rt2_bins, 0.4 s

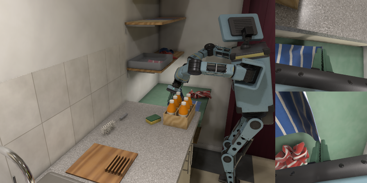R 555 -169 934, 26 -17 -95, 97 6 25, 2. L 557 217 936, 25 49 -83, 97 -11 22, 2. Base. Camera 99 1811 1659, 39 -85 -36, -91 -41 -2

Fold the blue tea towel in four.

0 164 128 93 128 116 129 245 165 129 94 129 117 122 254 128 128 128
